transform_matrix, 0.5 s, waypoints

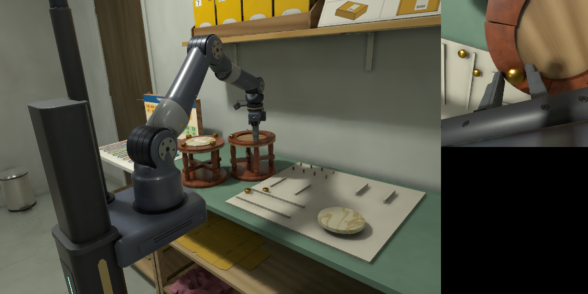R 623 97 197, 0 0 -100, 83 56 0, 35. Base. Camera -372 -746 583, 65 70 -31, 72 -69 -7
matrix: -0.559 0.829 -0.004 0.623 0.829 0.559 0.004 0.097 0.005 -0.001 -1.000 0.197; gripper: 0.035
base: 0.000 0.000 0.000

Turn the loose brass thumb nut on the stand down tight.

matrix: -0.998 0.056 0.000 0.623 0.056 0.998 -0.002 0.097 0.000 -0.002 -1.000 0.196; gripper: 0.001
